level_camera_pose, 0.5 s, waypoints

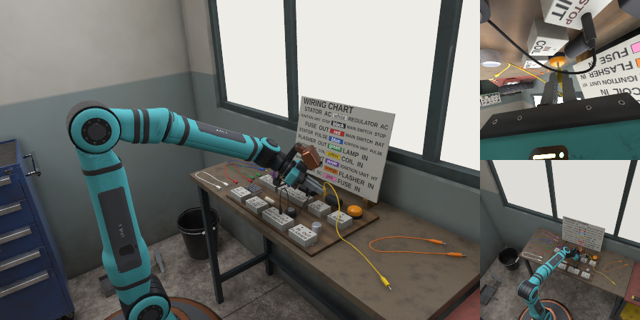R 218 565 1018, 77 57 -27, 33 0 94, 9. Base. Camera 658, -4 39 92, 100 10 0
R555641504577557473533500594009 B500500500

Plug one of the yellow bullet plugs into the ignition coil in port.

R555641505577557473533500594000
